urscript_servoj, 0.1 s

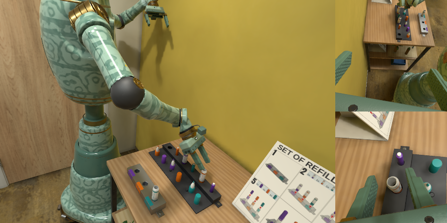R joints 37 57 -73 89 32 -78 -49, 458 -477 120, 46 -53 -71, -76 -65 -1, 42. L joints 54 71 -20 119 -87 98 -61, 362 243 564, 16 -75 -64, -98 -18 -3, 110. Torso joints 495. Base. Camera 121 -985 636, 26 85 -46, 97 -23 12
servoj([0.6425, 0.9990, -1.2667, 1.5615, 0.5612, -1.3601, -0.8537]) # right
rq_move(158) # right
servoj([0.9448, 1.2465, -0.3496, 2.0704, -1.5166, 1.7164, -1.0712]) # left
rq_move(0) # left
set_torso([0.495])
set_base([0.000, 0.000, 0.0000])

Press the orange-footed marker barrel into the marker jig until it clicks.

servoj([0.6428, 0.9955, -1.2652, 1.5559, 0.5571, -1.3536, -0.8521]) # right
servoj([0.9438, 1.2464, -0.3495, 2.0700, -1.5161, 1.7160, -1.0717]) # left
